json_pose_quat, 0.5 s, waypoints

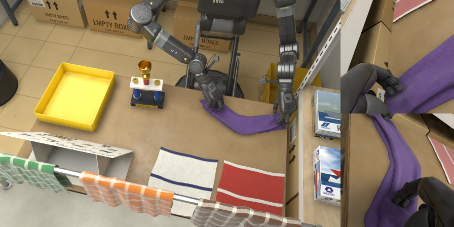R 475 -16 19, 0 0 -100, 64 77 0, 50, tips 15 16 124, 23 79 126, 6 83 125, -10 40 66, -22 39 60. L 504 280 18, 0 0 -100, -95 -32 0, 45, tips 15 -17 124, 24 -76 125, 6 -79 125, -10 -40 66, -21 -39 59. Base. Camera 1293 -112 1173, -53 -7 -84, -14 99 1
{"right": {"position": [0.475, -0.016, 0.019], "rotation": [0.000, -0.338, -0.941, 0.001], "gripper": 0.050, "thumb": [0.015, 0.016, 0.124], "index": [0.023, 0.079, 0.126], "middle": [0.006, 0.083, 0.125], "ring": [-0.010, 0.040, 0.066], "little": [-0.022, 0.039, 0.060]}, "left": {"position": [0.504, 0.280, 0.018], "rotation": [0.001, 0.813, -0.582, 0.001], "gripper": 0.045, "thumb": [0.015, -0.017, 0.124], "index": [0.024, -0.076, 0.125], "middle": [0.006, -0.079, 0.125], "ring": [-0.010, -0.040, 0.066], "little": [-0.021, -0.039, 0.059]}, "base": [0.000, 0.000, 0.000]}

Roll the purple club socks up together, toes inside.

{"right": {"position": [0.473, -0.021, 0.017], "rotation": [-0.002, -0.334, -0.943, 0.002], "gripper": 0.020, "thumb": [0.016, 0.033, 0.122], "index": [0.023, 0.067, 0.124], "middle": [0.006, 0.072, 0.124], "ring": [-0.010, 0.040, 0.061], "little": [-0.020, 0.039, 0.054]}, "left": {"position": [0.504, 0.281, 0.018], "rotation": [0.001, 0.813, -0.583, 0.000], "gripper": 0.043, "thumb": [0.015, -0.017, 0.125], "index": [0.024, -0.075, 0.126], "middle": [0.006, -0.075, 0.125], "little": [-0.021, -0.040, 0.058]}, "base": [0.000, 0.000, -0.001]}
